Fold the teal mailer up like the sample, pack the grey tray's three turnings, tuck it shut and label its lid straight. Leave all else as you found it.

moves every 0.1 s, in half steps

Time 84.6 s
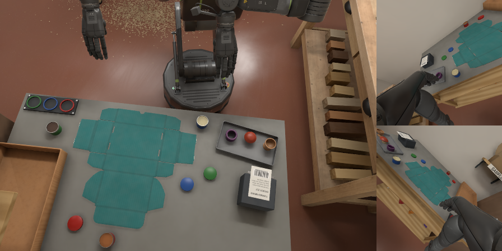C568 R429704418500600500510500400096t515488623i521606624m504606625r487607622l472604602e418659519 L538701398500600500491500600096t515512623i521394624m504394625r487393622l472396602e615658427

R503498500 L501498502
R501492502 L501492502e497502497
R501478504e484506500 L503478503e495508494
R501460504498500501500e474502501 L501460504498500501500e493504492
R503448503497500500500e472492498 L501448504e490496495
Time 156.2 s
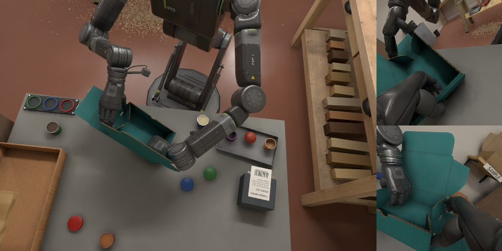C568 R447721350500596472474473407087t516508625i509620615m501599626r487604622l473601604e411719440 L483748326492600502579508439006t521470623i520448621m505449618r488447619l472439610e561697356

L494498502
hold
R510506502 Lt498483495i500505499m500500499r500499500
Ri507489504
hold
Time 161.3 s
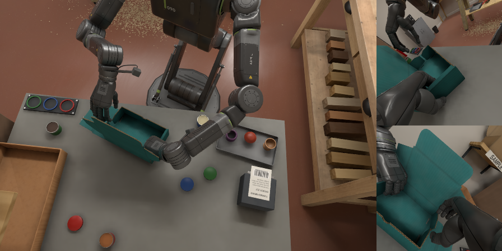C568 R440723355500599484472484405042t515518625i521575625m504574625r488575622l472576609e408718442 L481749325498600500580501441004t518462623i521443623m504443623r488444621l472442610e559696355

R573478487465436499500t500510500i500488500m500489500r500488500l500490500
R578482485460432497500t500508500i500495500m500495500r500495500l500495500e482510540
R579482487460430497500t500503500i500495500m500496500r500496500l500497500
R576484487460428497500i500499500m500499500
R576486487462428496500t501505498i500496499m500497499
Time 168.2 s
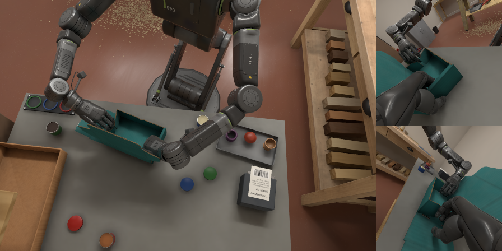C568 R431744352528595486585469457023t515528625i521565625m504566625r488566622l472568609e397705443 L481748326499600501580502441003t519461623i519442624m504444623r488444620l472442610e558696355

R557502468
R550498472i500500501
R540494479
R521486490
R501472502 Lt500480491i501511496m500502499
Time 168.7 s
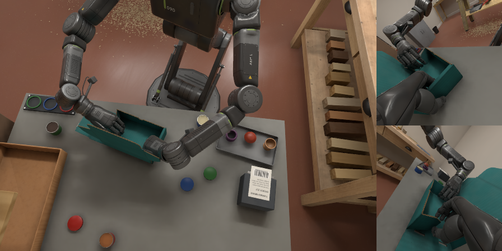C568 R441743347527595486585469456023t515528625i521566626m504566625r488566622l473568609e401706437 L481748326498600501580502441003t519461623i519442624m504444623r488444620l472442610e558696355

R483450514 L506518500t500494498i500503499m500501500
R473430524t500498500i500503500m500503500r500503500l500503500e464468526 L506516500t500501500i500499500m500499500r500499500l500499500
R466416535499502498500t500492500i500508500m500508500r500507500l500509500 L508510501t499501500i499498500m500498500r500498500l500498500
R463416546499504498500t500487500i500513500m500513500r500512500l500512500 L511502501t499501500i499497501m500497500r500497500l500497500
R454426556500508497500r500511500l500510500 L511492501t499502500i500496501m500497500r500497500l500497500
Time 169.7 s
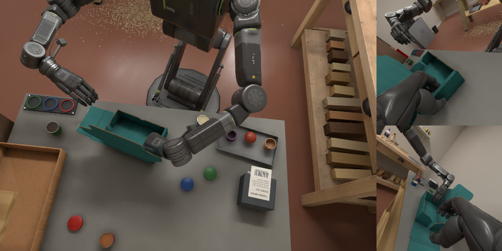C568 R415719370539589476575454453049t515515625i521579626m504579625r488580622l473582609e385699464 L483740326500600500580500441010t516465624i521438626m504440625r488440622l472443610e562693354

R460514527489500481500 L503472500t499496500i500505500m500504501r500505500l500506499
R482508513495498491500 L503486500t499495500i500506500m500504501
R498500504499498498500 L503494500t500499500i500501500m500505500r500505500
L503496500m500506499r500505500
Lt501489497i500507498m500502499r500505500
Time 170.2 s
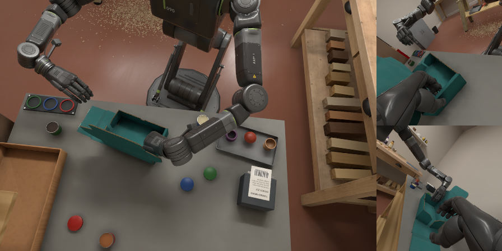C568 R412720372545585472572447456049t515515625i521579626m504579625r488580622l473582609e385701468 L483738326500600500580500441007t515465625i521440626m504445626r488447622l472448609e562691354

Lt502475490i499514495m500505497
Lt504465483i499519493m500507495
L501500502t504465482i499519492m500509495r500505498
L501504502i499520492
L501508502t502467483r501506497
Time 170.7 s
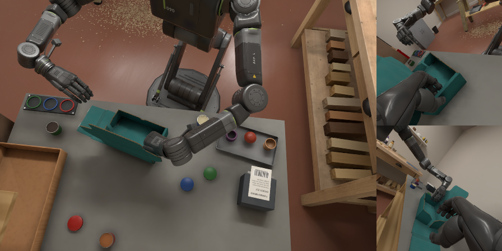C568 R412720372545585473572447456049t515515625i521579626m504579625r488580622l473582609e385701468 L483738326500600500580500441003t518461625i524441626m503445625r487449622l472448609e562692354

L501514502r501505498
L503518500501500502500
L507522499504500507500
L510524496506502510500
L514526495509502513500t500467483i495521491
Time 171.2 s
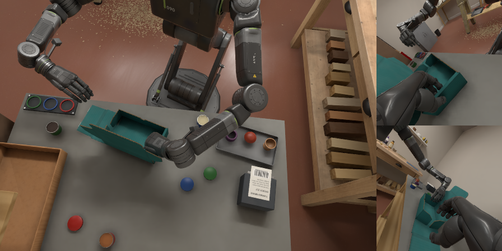C568 R412720373545585472572447456049t515515625i521579626m504579625r488580622l473582609e385701468 L483739325493600503580507440003t518461624i525441626m503445625r487449622l472448609e562693354

L516526494510500515500t502467483i495520492r501503498
L519526494510500518500e518518508
L518526493509500516500
L516524494508500512500
L512524495505498506500
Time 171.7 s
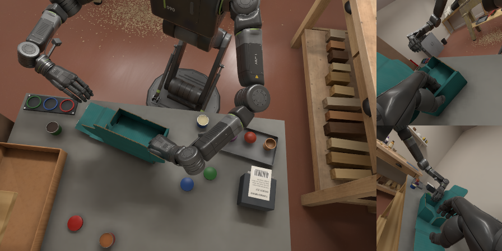C568 R412720373545585472572447456049t515515625i521579626m504579625r488580622l473582609e385701468 L484739325479597510577523441002t518458623i521439627m503443625r487447622l472447609e565696356

hold
hold
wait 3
R503498497
R505498496
hold
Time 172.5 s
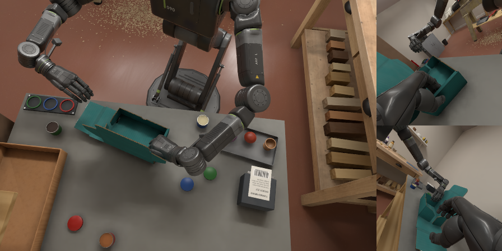C568 R412720373545585472572447456049t515515625i521579626m504579625r488580622l473582609e385701468 L485739325478597510577524441002t518458623i521439627m503443625r487447622l472447609e566696356

hold
hold
R500512494500498500500
R498530489500496500500
R493554482500494500500
R490570477500492500500
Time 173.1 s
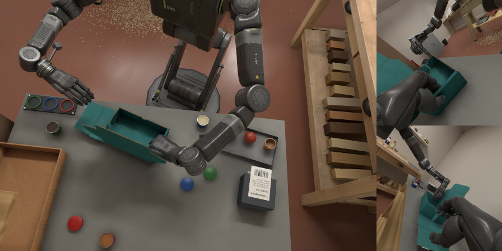C568 R411725371546585473573447458049t515515625i521579626m504579625r488580622l473582609e387703465 L485739325478597510577524441002t518458623i521439627m503443625r487447622l472447609e565696356

R492578475500490500500
R498576473500490500500
R512556474501494502500
R527532474501496502500 L504522499500498494500
R531502478 L501522502497498487500
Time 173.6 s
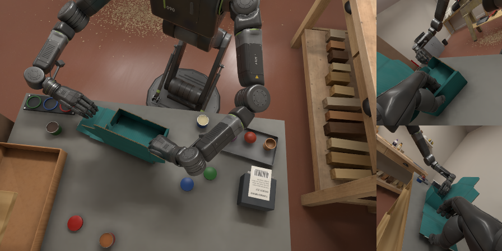C568 R412741365548585477576447462055t515509625i521579626m504579625r488580622l473582609e393708454 L484739325479597510577523441002t518458623i521439627m503443625r487446622l472447609e565696356

R531482481e498494491 L497522505493500480500
R527468485500496503500t500511500 L492524507489500475500
R524462487501492504500t500517500 L489524509488500474500
R527454485502488506500t499522499 L488524511490500477500
R537446481502488506500t499526499 L489524509493500482500
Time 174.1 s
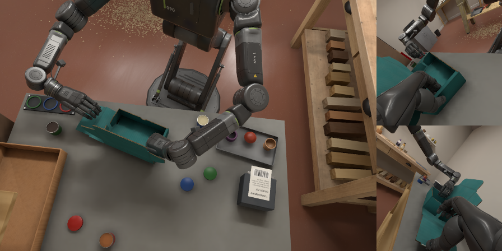C568 R416735363544587480580452464066t516498624i521579626m504579625r488580622l473582609e392704451 L483739325496600501580504440002t518460624i521440626m503445625r488448621l472447609e562693354

R553440475502492506500t499529498
R569438472502496506500t498532497
R583446467501496504500t498535496 L498522504502500499500
R572450469501500504500t500503500 L503522503
R573458471501500504500t500489502e511482470
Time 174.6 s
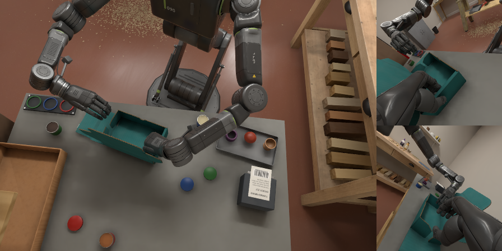C568 R430722357539591484584458466035t515529621i521579626m504579625r488580622l473582609e393700444 L483740325499600500580501440002t519461624i521442626m503446624r488450621l472447609e561692354

R576468471502500506500t500486503e512482465
R577484470502500506500t500491501e518488463
R573496471502500506500
R550498478
R518498493
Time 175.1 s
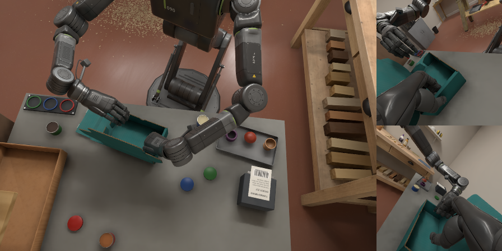C568 R448718350534593487586463466049t515515624i521579626m504579625r488580622l473582609e397697436 L483740325499600500580501440002t519461624i521442626m503446624r488450621l472447609e561692354

R474492510
R443484523
R416486531500500503500
R406494535502500506500
R398506536504500507500e472482535
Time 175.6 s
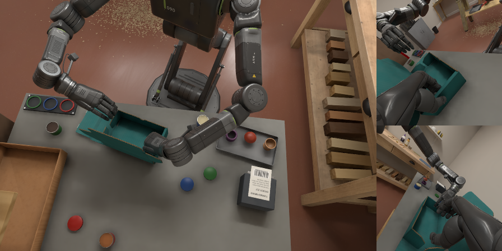C568 R433716355533594487587465465050t515515624i521579626m504579625r488580622l473582609e393695441 L483740325499600500580501440002t519461624i521442626m503446624r488450621l472447609e561692354

R397512534504500507500e475482532
R396522535e479488531
R400526537503500503500
R410528536
R421524532
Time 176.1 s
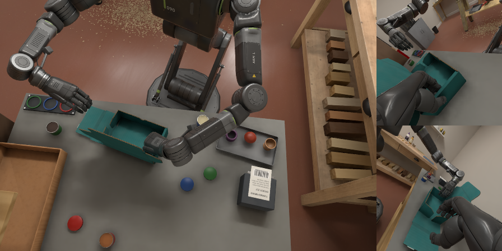C568 R408721364529595488588468464050t515515624i521579626m504579625r488580622l473582609e388693449 L483740325499600500580501440002t519461624i521442626m503446624r488450621l472447609e561692354

R445518522
R471510512
hold
R498500501
hold
hold
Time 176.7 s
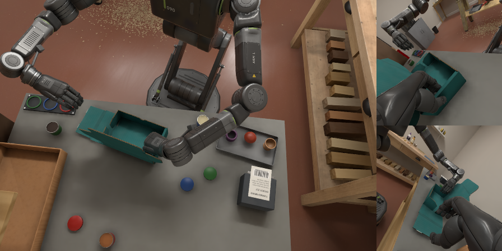C568 R400724368529595489588469464050t515515624i521579626m504579625r488580622l473582609e387693450 L483740325499600500580501440002t519461624i521442626m503446624r488450621l472447609e561692354

hold
R514502485498498504500t500503500i500496499m500497500r500497500l500498500
R530504471499494508500t500509500i500490499m500492500r500492500l500492500
R554508450501488513500t500512501i500487500m500488500r500488500l500489500
R570510437499486517500t500511500m500489500r500489500l500489500e531488436
R574514436499484517500t501507498i500497499m500498499r500494500
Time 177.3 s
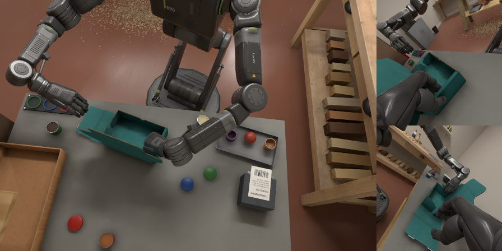C568 R409726359522597490592476471027t515525625i521567626m504568625r488568622l473571609e392692441 L483740325499600500580500440002t519461624i521442626m503446624r488450621l472447609e561692354

R560516447499488514500t500501500i500498500m500498500r500498500l500499500
R545530463499492508500t501503499i500496499m500498499r500499500l500499500
R530548477t501514497i500490498m500494499l500499500
R522568483t500500501i500501500m500499500
R522576486t500504499i500499500m500499500
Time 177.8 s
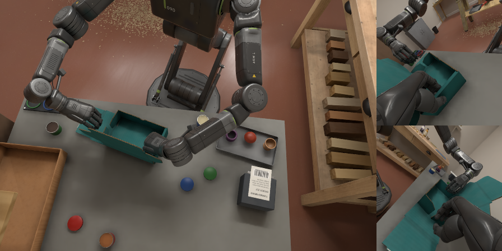C568 R420733350516598491596482477012t516535622i521560624m504564624r488566622l473568609e399694432 L483740325499600500580501440002t519461624i521442626m503446624r488450621l472447609e561692354

R532564485t499493502i500506501m500502501
R545544485i500503501
R557520480t500495501
R561506476e520502480
R559500473
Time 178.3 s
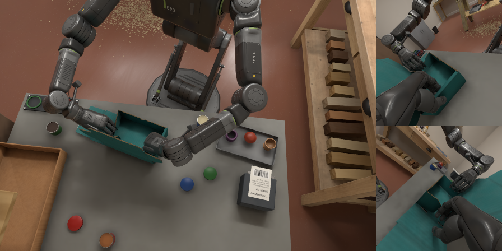C568 R431745346516598491595482477022t515529624i521565626m504565625r488565622l473567609e406699428 L483740325499600500580501440002t519461624i521442626m503446624r488450621l472447609e561692354

R554498471
R537498476l499501500
R523498480
R511498488
R503496495
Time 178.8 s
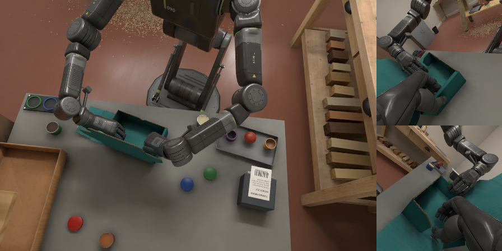C568 R440745340516598491596482477022t515528624i521565626m504565625r488565622l473568609e411698423 L483740325499600500580501440002t519461624i521442626m503446624r488450621l472447609e561692354

R497484505l498501500
R491468514
R482446521
R472428529t500497500i500503500m500503500r500503500l499503500
R461416537502502499500t500491500i500508500m500509500r500509500l500509500 L504522502501500502500
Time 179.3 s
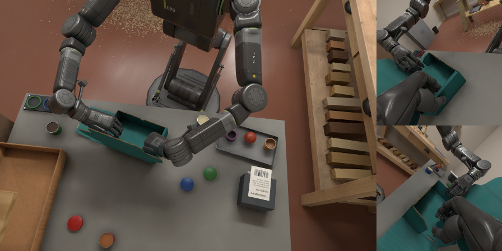C568 R438738343516598490596482477022t515528624i521566626m504565625r488565622l472569609e405696426 L483740325499600500580501440002t519461624i521442626m503446624r488450621l472447609e561692354

R450414543502504496500t500486500i500513500m500513500r500512500l500513500e446470542 L507522502504500507500
R436426551499510487500t500489500r500511500l501509500e444480557 L511522501506500513500
R425442557499516477500l501505500e444496573 L514522498509500516500
R415466561496520469500 L517522498509500519500
R411486559494518463500 L519522497510500521500
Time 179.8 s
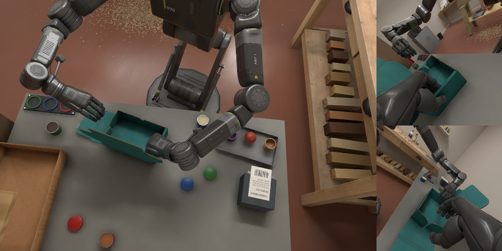C568 R421719356528595487589469467049t515515624i521579626m504579625r488579622l473582609e392693442 L483740325486599505579514440002t519459624i521440626m503444625r488448621l472447609e565695355

R417508551491514463500 L520522496509500519500
R431520539490508467500 L519522497509498516500
R459520523492504478500 L514522498505498512500
R481512509 L511520501504500507500
R496504501499500498500
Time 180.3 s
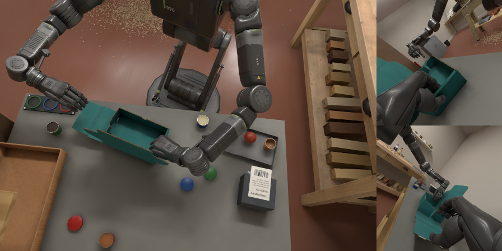C568 R407721364548585478577447465050t515514624i521579626m504579625r488580622l473582609e389699452 L485740324473596509576527442002t519459623i521440626m503444625r487448622l472447609e568699357

R500500500500500500500
hold
hold
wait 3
R501498502
hold
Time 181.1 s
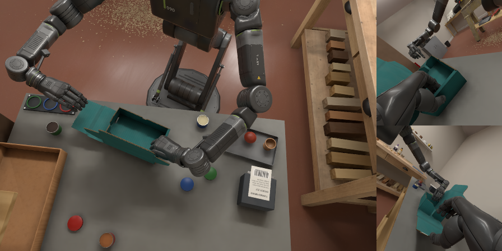C568 R407722364548585478577447465050t515514624i521579626m504579625r488580622l473582609e389699452 L485740324472595510576529441002t519459623i521440626m503444625r487448622l472447609e568699357

hold
R503498500
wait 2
R503512500499500498500 Lt500473487i499519492m502509496r501504498l501501500
R504528499 Lt500475489i499518493m502508497
R510550496499500496500 Lt499477490i500517494m501507497r500503499
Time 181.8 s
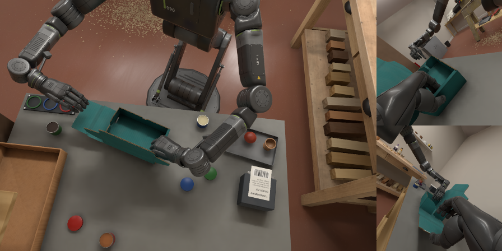C568 R407726364549584477576446465050t515514624i521579626m504579625r488580622l473582609e390701452 L485740324472595510576529441002t519459624i520440626m504444625r488448621l473448609e568699357

R518558493499500496500 Lt499478491i500516494
R530552489e513520494 Lt499479491
R539534484499500498500 Lt499480491i499516494
R542516484 L501518504499500493500t499481492
R536506487 L498518504497498484500
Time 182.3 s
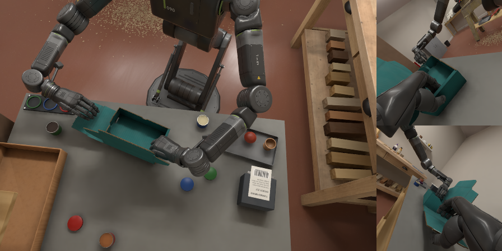C568 R415735361551583477575444465050t515514624i521579626m504579625r488580622l473582609e393706450 L485740324474596510576527441002t519459624i521439626m503443625r487447622l473448609e568699357

R520502493 L492516507493500477500m501507497
R507504496 L489514509491500471500i499515495
R500504497 L487516509488500468500t499481492
R499502498 L487522509489500470500e474480491
L491534508493500477500
